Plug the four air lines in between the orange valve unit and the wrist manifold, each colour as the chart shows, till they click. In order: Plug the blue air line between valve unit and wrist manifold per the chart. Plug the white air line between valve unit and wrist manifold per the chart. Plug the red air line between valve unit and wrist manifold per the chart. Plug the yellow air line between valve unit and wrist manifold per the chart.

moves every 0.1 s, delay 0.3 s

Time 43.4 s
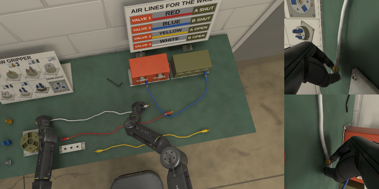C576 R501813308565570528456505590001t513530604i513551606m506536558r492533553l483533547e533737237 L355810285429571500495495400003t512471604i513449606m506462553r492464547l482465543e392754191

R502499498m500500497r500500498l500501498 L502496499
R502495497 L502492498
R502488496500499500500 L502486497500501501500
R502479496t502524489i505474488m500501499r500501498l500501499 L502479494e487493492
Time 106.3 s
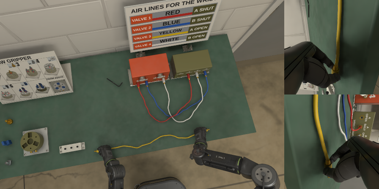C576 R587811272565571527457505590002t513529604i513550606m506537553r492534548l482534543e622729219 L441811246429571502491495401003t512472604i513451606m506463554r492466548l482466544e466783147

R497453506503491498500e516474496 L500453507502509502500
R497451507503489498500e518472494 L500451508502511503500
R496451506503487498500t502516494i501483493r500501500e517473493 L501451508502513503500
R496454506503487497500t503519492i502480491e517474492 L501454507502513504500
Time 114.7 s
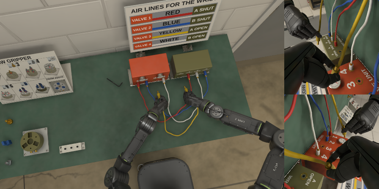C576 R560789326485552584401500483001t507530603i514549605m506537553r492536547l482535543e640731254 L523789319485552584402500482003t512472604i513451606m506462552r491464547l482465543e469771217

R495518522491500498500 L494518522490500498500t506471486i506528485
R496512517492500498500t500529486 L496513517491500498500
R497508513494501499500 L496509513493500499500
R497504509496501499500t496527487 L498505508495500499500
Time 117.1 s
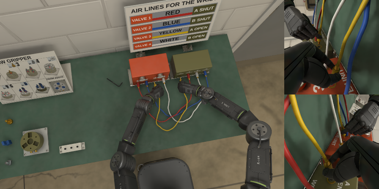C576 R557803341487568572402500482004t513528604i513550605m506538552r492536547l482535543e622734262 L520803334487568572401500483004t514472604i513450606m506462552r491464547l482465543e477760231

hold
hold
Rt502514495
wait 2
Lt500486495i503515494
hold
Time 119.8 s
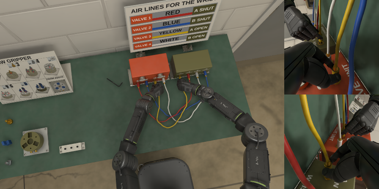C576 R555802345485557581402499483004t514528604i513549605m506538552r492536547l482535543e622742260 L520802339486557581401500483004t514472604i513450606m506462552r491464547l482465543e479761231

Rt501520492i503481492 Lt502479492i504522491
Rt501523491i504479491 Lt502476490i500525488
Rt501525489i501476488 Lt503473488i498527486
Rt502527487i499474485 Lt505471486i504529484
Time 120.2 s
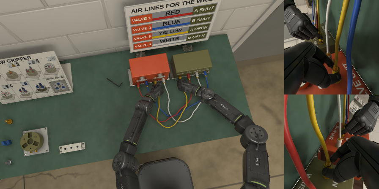C576 R556802345485555582402500482003t515528604i514549605m506538552r492536547l482535543e622743259 L519802339485555582402500482003t514472604i521451606m506462552r491464547l482465543e479761231

Rt504528487i504472485 Li505528485
Rt505528487
R499498500
hold
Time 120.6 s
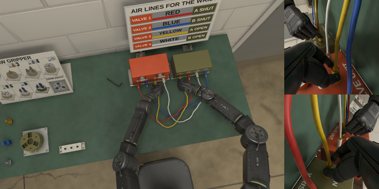C576 R556802345485555582402500483002t513529604i514549605m506538552r492536547l482535543e622743259 L520802339485555582402500482003t513472604i514451606m506462552r491464547l482465543e480761231

R500499502 L498498501
R499499504 L497498503
R499499506 L497498505
R498499508 L497498507500500500500
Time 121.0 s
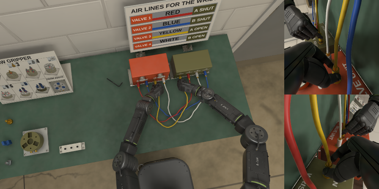C576 R556802345485555582402500482002t514528604i514549605m506538552r492536547l482535543e622743259 L520802339485555582402500482003t514472604i513451606m506462552r491464547l482465543e480761231

R498499509 L497499508
R498499509 L497499509
R498499510 L496499509
R498500512 L496499511t501472486
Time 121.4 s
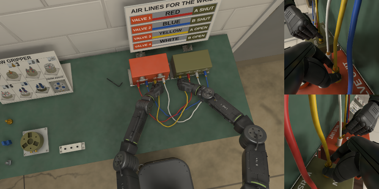C576 R555802347485555582402500482002t515529604i514549605m506538552r492536547l482535543e619744259 L519802340486555582402500483003t516472604i513451606m506462552r491464547l482465543e481760233

R498500512 L496500510
Lt498472487
R499500507t499528487 L497501506i506529484
R500500502 L498500501
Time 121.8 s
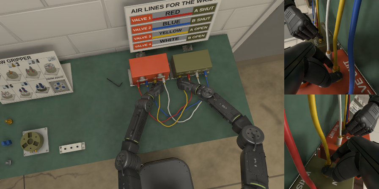C576 R555802348485555582402500482002t518529604i514549605m506538552r492536547l482535543e616744260 L519801342486555582401500483002t519471604i513451606m506462552r491464547l482465543e483758235

R501500498 L498500497
R501500496 L499500494
R501500495 L499500493
R501499494 L499500493
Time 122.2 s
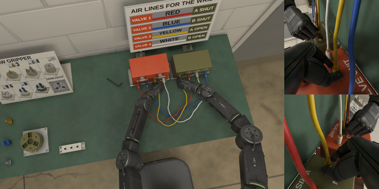C576 R555802348485555582402500482002t517529604i514549605m506538552r492536547l482535543e617744260 L519801342485555582402500483003t519471604i513451606m506462552r491464547l482465543e483758234

hold
R501499495 L500499494t501472486
hold
hold
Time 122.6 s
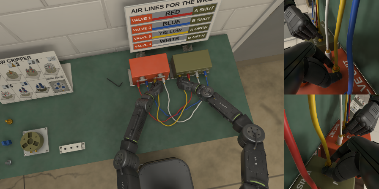C576 R555802348485555582402500482002t515529604i513549605m506538552r492536547l482535543e620744260 L519802341485555582402500482003t516472604i513451606m506462552r491464547l482465543e480760233

hold
R500498497t500522491i504478490 L499499496t501478491i504523490
R500497498t500508498i501492498 L499498496t500492498i501508498
R500492493499500500500t500499500i500501500 L500492491499500500500t500501500i500499500
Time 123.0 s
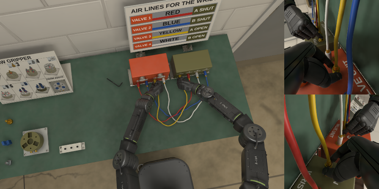C576 R555802347485555582402500482003t514529604i513550605m506538552r492536547l482535543e620744259 L519802341485555583402500482003t516472604i513451606m506462552r491464547l482465543e480760232

R502484486 L502485484498500500500t500502500
R505474477498500500500t501499499i500501499 L503476475497500500500i500499499
R509467469497500499500t501498500i500502500 L503468467497500500500t500503500i499498500
R513461463496500499500t499493500i499507500m500498503r500500502l500498502 L500461461496500499500t498507500i499492500m500501504r500502502l500501503
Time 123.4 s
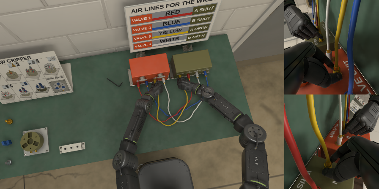C576 R556800345485555582402500483005t514527604i513551606m506538552r492536547l482535543e622742259 L519799339485556582402500482005t516473604i513450606m506462552r491464547l482465543e478760231

R517458459495500499500t499492500i500508500m500497505r500498505l500498504 L497457456496500499500t498507500i500491500m500503505r500501503
R522456458495500500500t499494500i500506500m499499504r500499503l500499503 L493455453496500499500t497505500i500494499m500500505r500502505l501502505
R526455458495500500500i500503500m499500505r500499504l500501504 L490454452497500499500m500500503l500500503
R530456459t499499500m500500505r500499504l501500504 L486454451497500499500m499499505r500500502l500500502
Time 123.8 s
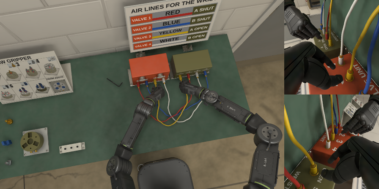C576 R560788334486558580401500483014t514520604i513558605m506536556r492535550l482533545e634728259 L519787327486559580402500483015t515480604i513442606m506464556r491465549l481466545e470765224

R532457461497500499500m500500505 L484456452r500500502l500500501
R530462466m500500502 L484462457498500500500m500500503l500500501
R526468472m500501501r500500501 L485469464r500500502
R521476480 L487476473m500500501r500500502l501500501
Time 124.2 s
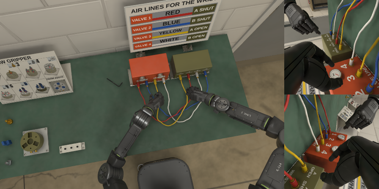C576 R568776323486560579401499483016t513519604i513560605m505536561r492534554l482533549e646711252 L516775314486561578402500482017t513481604i513440605m505463561r491466553l481466548e460766217

R516482486 L489483480l501501501
R510489491499500500500 L493490488l501500501
Ll500500501
hold
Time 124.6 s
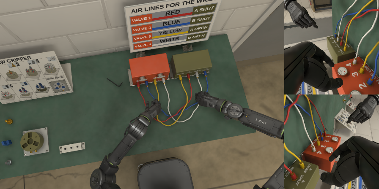C576 R575767316486561578401500483017t513519604i513560605m505537562r492534555l482533550e653701245 L511766304486561578402500482017t513481604i513440605m505463562r491466555l482467549e453764213

hold
hold
hold
L500499498
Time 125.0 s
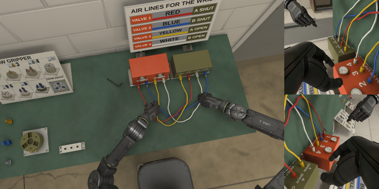C576 R577766315486562578401499483017t513519604i513560605m505537562r492534555l482533550e654700244 L510765303486562578402500482017t513481604i513440605m505463562r491466555l482467550e452764212

hold
hold
hold
hold
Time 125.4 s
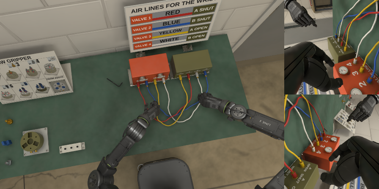C576 R577766314486562577401499483017t513519604i513560605m505537562r492534555l482533550e654700244 L511765303486562577402500482017t513481604i513440605m505463562r491466555l482467550e452764212

hold
hold
hold
hold
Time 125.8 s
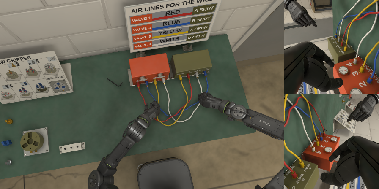C576 R577766314486562577401499483017t513519604i513560605m505537562r492534555l482533550e654700244 L511765303486562577402500482017t513481604i513440605m505463562r491466555l482467550e452764212

done
